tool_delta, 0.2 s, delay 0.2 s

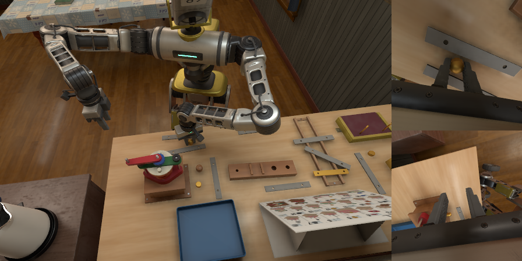R -359 605 471, 0 100 0, -11 0 99, 35. L -61 814 510, 0 100 0, -93 0 -37, 24. Base. Camera 827, -4 82 57, 100 4 0

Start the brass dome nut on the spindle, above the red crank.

R500500500 L503503448500500498476 B500500500
